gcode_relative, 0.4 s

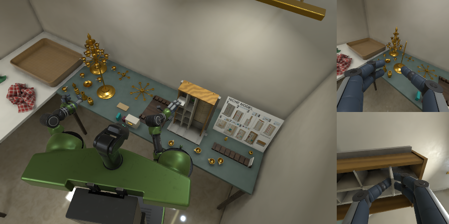R 628 -204 1148, 81 -57 13, -10 8 99, 0, tips 0 -10 144, 12 6 146, -12 6 146. L 501 436 1221, 91 25 -35, 26 -97 0, 34, tips 0 26 145, 12 -25 147, -12 -25 146. Base. Camera -217 -183 2276, 56 2 -83, 14 -99 6

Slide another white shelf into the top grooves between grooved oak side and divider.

T1 G91 G1 X7.9 Y-1.8 Z0.1
T2 G91 G1 X0.0 Y0.0 Z0.0 A0.0 B0.0 C0.0 S33.6
